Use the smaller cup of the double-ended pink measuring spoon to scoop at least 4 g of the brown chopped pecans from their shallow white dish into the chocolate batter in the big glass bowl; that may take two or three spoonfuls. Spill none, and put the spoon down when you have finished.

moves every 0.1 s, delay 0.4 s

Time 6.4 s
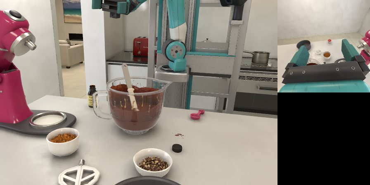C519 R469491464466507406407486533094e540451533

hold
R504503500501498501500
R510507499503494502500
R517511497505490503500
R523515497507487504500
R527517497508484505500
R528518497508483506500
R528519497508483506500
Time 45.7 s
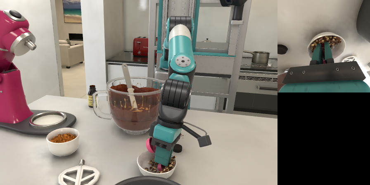C519 R517596378490599490456486411009e535511451

R499497500493499481500
R497496501493500481500
R497494501493500481500
R496490501493499482500
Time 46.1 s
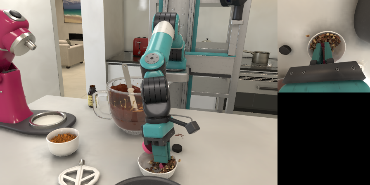C519 R517594378516597480453490412009e524508454

R494487502494499484500
R492485503495499488500
R492487503497499491500
R495492502
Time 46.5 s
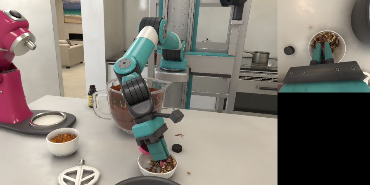C519 R517592378541586471451494413009e512512456

hold
hold
R500500500
hold
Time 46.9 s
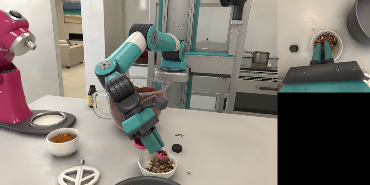C519 R514586379555577467452497413009e504518459

hold
hold
R499492502500501500500
R498484504500502500500
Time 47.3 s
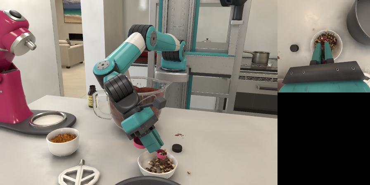C519 R513586379555577467452497412009e503518459

R496473507499504500500
R495467510499505500500
R493457515498506501500
R491453520497507500500
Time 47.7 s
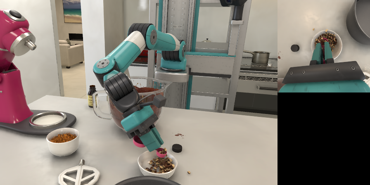C519 R513584380555577466451497413009e503517459

R489451525495508499500
R489452528494509498500
R490457532492510497500
R490461536491512496500
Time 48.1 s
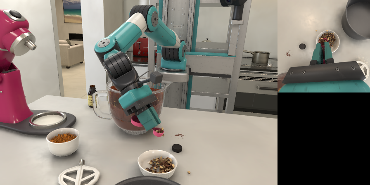C519 R511569385552576460444495417009e504501465

R490467540490513495500
R491473543489513494500
R491478544489514493500
R492481544489514493500
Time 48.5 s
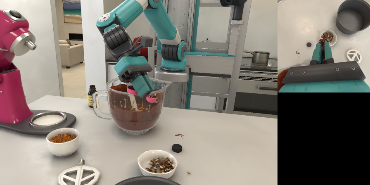C519 R506550398547569445433489427009e506481480

R494484541488514493500
R495487535488513493500
R496488531487512493500
R496488526486512494500
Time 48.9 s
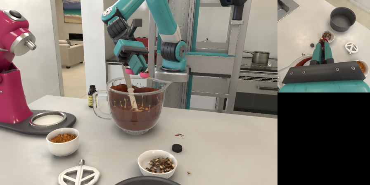C519 R502538416539555426418485445009e509467498

R497489519485511495500
R497489514484510495500
R498489509484510496500
R499490507485509500500
